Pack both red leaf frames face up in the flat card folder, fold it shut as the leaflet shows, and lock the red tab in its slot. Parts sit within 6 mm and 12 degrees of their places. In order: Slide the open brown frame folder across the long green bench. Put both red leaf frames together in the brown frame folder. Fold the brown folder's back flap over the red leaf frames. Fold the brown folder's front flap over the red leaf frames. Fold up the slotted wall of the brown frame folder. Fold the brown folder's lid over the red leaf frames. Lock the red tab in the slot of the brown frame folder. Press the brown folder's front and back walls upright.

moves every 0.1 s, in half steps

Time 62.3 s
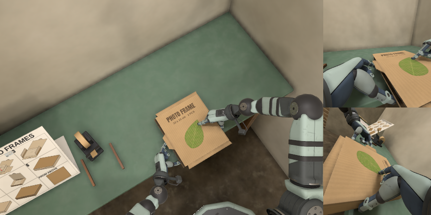C569 R531818346481597485402483512062t513489603i513591603m506536562r492534555e593720327 L491820317557561555557519420062t513511603i511410603m505463562r492467556e442757225

L507494502508500506500t502499500i505503502
Ri501501499 L504494501506500505500
Ri501501499 L504494501505500503500t503498500
Ri501501499 Lt504498500
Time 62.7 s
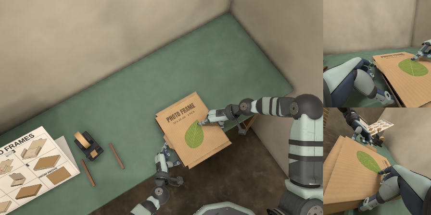C569 R531818346481597485402483512062t513489603i513591603m506536562r492534555e593720327 L491819317555561558557523421061t513511602i514411604m505463562r492467556e442758226

Ri501501499 L504496499504500501500
Rt501503501i501501499 L504494499504500501500t503497501
Ri501501499 Lt501497501
Ri501501499 L502494501502498501500t504497501
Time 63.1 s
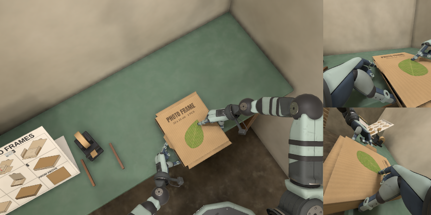C569 R531818346481597485402483512062t513489603i513591603m506536562r492534555e593720327 L491819317554560559557524422060t513510602i514412604m505463562r492467556e442758226

Ri501501499 L502494499504494501500t502496501
Ri501500499 L499496496504486501500t503497500
Ri501500499 L497496497502478501500t501497500i501500500
Ri501500499 L495496497505472503500t503498500
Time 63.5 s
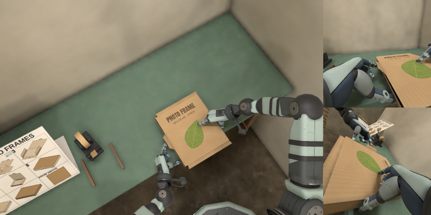C569 R531818346481597485402483512062t513489603i513591603m506536562r492534555e593720327 L490819316546560566566526430058t512509602i515413605m505463562r492467556e443760226

Rt502503501i501500499 L497494497508474506500t502498500
Ri501500499 L502492499512488513500t501497501i499498499
Ri501500499 L503492503515500515500i498497499
Lt504497501
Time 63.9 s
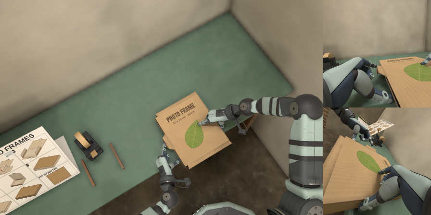C569 R531818346481597485402483512062t513489603i513591603m506536562r492534555e593720327 L490818317537557573568537436057t510508602i514413605m505463562r492467556e446764229

L500498500
Ri500500499 Lt502498500
R501506496
hold
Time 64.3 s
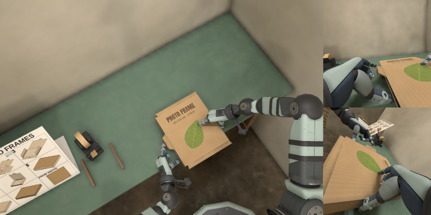C569 R531818346481597485402483512062t513489603i513591603m506536562r492534555e593720327 L490818317537557573568537437058t510508602i513411604m505463562r492467556e446765229

Rt501503500 Lt506499501
L500498500500500500500
hold
Rt502503500
hold
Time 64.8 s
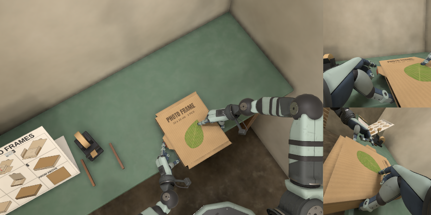C569 R531818346481597485402483512061t513491603i513591603m506536562r492534555e593720327 L490818317537557573568537436058t511508603i513411604m505463562r492467556e446765229

Rt502504501i501499500 Lt506499500
Rt502503501i501499500
Lt505499500
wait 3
Ri500499500
Rt502503500
hold
Ri500499500
Ri500499500
hold
Lt503498501
Lt502498500
Lt506499501
Lt506499500
Ri500498500 Lt505499500
Ri500498500 Lt506499500
Rt503502501i500498500 Lt504499501
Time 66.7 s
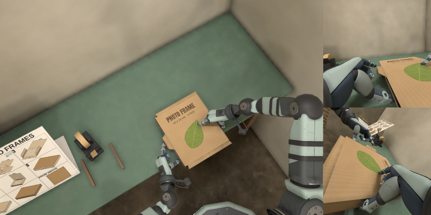C569 R531818346481597485402483512060t513491602i513591603m506536562r492534555e593720327 L490818317537557573567537436058t511508602i513411604m505463562r492467556e446765229

Ri500498500 Lt506499501
Ri500498500
hold
Ri500499500
Lt504499500
Lt505499500
Lt502498500
Lt506499500
Ri500499500 Lt502498500
Lt506499501
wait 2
Lt506499500
Lt505499500
hold
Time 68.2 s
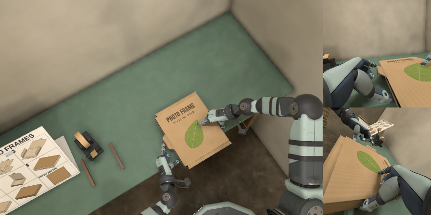C569 R531818346481597485402483512060t513491603i513591603m506536562r492534555e593720327 L490818317537557573567537436058t511508603i513411604m505463562r492467556e446764229

Rt502503500 Lt504499500
Lt506499500
Lt504499500
Lt506499500
Ri501499500 Lt505499501
Lt503498501
Lt506499501
Lt504499500
Lt507499500
Lt506499500
Rt503502500i500498500
Ri500498500 Lt505499500
Ri500498500
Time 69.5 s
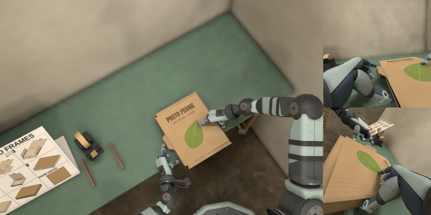C569 R531818346481597485402483512060t513491602i513591603m506536562r492534555e593720327 L490818317537557573567538436058t511508602i513411604m505463562r492467556e446765229

Ri500498500
Ri500498500 L504500499496506495500
Ri500498500 L504506501490516488500t503498501
Ri500498500 L502510501484518482500t502499500
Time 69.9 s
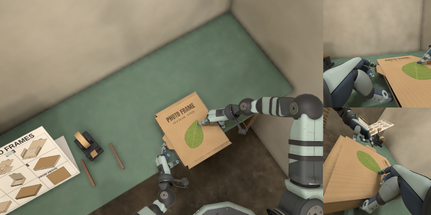C569 R531818346481597485402483512060t513491602i513591603m506536562r492534555e593720327 L491818317543558569565533431056t510506603i513411604m505463562r492467556e444762228

L502510499479510479500t506501500
R501502496 L501510498478504481500
R501498496i500498500 L502510499479506483500
R501496496i500498500 L502508499483506486500
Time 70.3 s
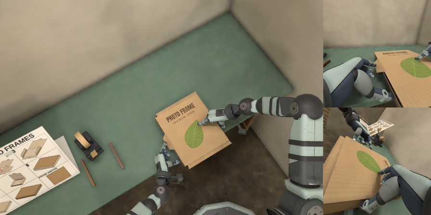C569 R531818346481597485402483512060t513491602i513591603m506536562r492534555e593720327 L491821317556561555563512423056t512506603i514410604m505463562r492467556e442756227

R501496496i500498500 L502506499490506493500t504501500e496496495
Ri500499500 L504504499495506497500t504501500
R501498496 L504502499498506499500i498502501
L504502501498506499500t500501500
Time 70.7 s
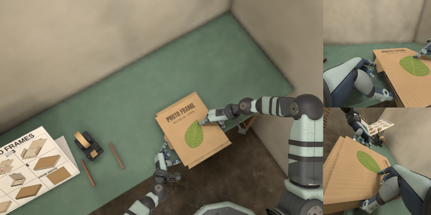C569 R531817346482597485402484512059t513491602i513590603m506536562r492534555e593719326 L491821317560562551560508421057t513506603i514410603m505463562r492467556e442755226

R501502496i500500499 L504504501497506497500t503501500
R501506496i500500499 L502504499494504493500i499503501
R501510496i500501499 L499504498490502493500
R501510496t502502501 L502502499492504494500t501500499
